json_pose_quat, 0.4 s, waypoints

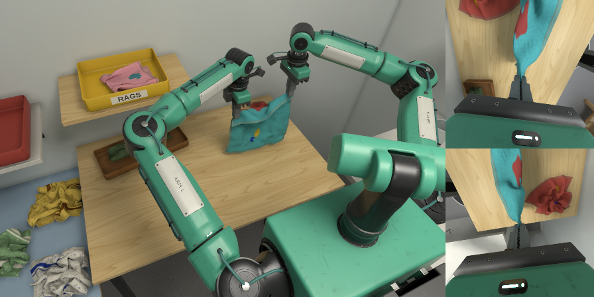R 610 -203 267, 1 0 -100, 100 0 1, 2. L 612 9 229, 0 0 -100, -100 0 0, 3. Base. Camera -93 360 921, 62 -26 -74, -39 -92 1
{"right": {"position": [0.610, -0.203, 0.267], "rotation": [0.002, 0.706, 0.708, 0.002], "gripper": 0.002}, "left": {"position": [0.612, 0.009, 0.229], "rotation": [0.003, -0.706, 0.708, 0.000], "gripper": 0.003}, "base": [0.000, 0.000, 0.000]}

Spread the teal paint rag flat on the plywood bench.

{"right": {"position": [0.613, -0.206, 0.273], "rotation": [0.003, 0.706, 0.708, 0.001], "gripper": 0.000}, "left": {"position": [0.614, 0.007, 0.234], "rotation": [0.002, -0.706, 0.708, 0.000], "gripper": 0.001}}
